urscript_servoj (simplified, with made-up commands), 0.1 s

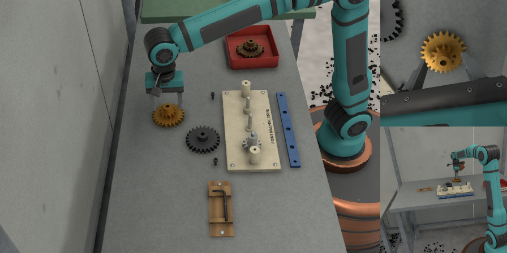R joints -23 10 94 0 76 104, 696 271 51, 0 0 -100, 99 15 0, 70. Camera 469 1198 971, 11 -67 -73, -99 -13 -4
servoj([-0.4031, 0.1694, 1.6492, 0.0027, 1.3197, 1.8210])
rq_move(94)

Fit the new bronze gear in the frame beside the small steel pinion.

servoj([-0.4038, 0.1754, 1.6755, 0.0024, 1.2879, 1.8117])
